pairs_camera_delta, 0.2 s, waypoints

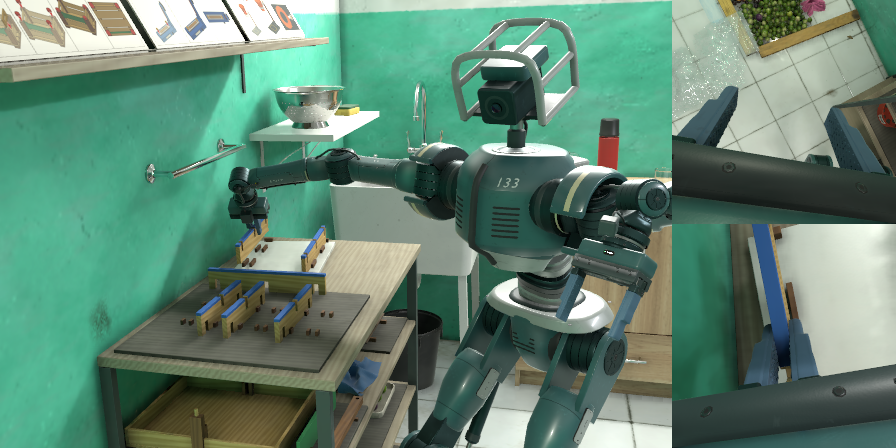R -241 18 2256, 12 67 73, 99 0 -16, 11. L 386 149 1148, -43 90 -9, -58 -20 79, 84. Base. Camera 681, -3 -97 -26

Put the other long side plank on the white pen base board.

R: position x=-1 y=+0 z=+0 rotation rx=+0.0 ry=-0.2 rz=+0.1 grip=-11 | L: position x=+0 y=+0 z=+0
